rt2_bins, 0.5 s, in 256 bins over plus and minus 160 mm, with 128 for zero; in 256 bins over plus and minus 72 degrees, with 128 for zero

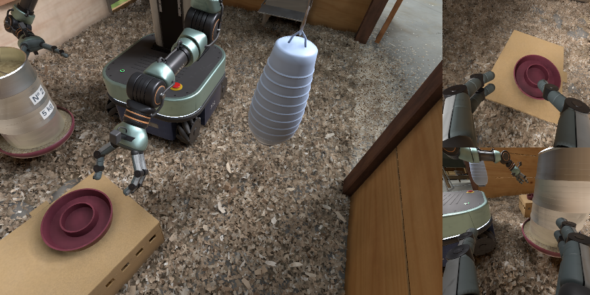R 245 -391 275, 41 89 -19, 91 -41 6, 126, tips 0 -75 146, 12 74 147, -12 74 147. L 595 196 294, 73 -6 -68, 2 -100 10, 72, tips 0 45 146, 12 -44 147, -12 -44 147. Camera 817 533 825, -62 -20 -76, -37 93 6

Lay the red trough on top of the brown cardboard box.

0 128 128 128 128 128 128 0 128 128 128 128 128 128 128 128 128 127 128 129 128 128 128 108 128 128 128 128 128 128 128 128 128
